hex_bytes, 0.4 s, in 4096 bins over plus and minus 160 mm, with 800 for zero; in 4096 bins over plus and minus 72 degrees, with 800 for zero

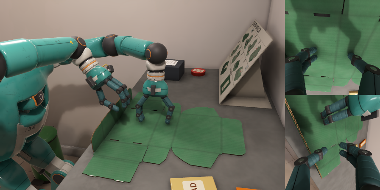R -101 365 668, 54 80 -25, 72 -60 -35, 30, tips 0 -22 145, 12 26 147, -12 26 147. L 13 451 712, -8 99 -15, 96 3 -28, 80, tips 0 49 145, 12 -48 147, -12 -48 147. Base. Camera 1321, -3 44 90, 100 7 0

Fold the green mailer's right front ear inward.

5416EA6B7921A236AAB8B8007B580F8008008008008008008008008008008008005BB800800800800800800800800800800800800
